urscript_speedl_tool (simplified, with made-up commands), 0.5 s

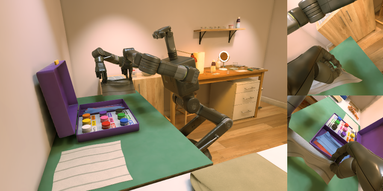R -296 273 1212, 0 100 0, 31 0 -95, 1, tips 16 39 123, 24 55 125, 6 54 124, -11 43 56, -22 42 51. L -118 272 1271, 0 100 0, 31 0 -95, 0, tips 15 -37 123, 25 -50 125, 3 -46 123, -10 -43 56, -21 -42 51. Base. Camera 440, -1 31 95, 100 4 0

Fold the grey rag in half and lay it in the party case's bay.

right: speedl(in_tool([-0.004, 0.009, -0.001, 0.00, 0.00, 0.00]), a=5)
right: rq_move(255)
right: set_thumb([0.000, 0.000, 0.000])
right: set_index([0.000, 0.000, 0.000])
right: set_middle([0.000, 0.000, 0.000])
right: set_ring([0.000, 0.000, 0.000])
right: set_little([0.000, 0.000, 0.000])
left: speedl(in_tool([-0.003, 0.011, 0.000, 0.00, 0.00, 0.00]), a=5)
left: rq_move(255)
left: set_thumb([0.000, 0.000, 0.000])
left: set_index([0.000, 0.000, 0.000])
left: set_middle([0.000, 0.000, 0.000])
left: set_ring([0.000, 0.000, 0.000])
left: set_little([0.000, 0.000, 0.000])
set_base([0.000, 0.000, 0.000])
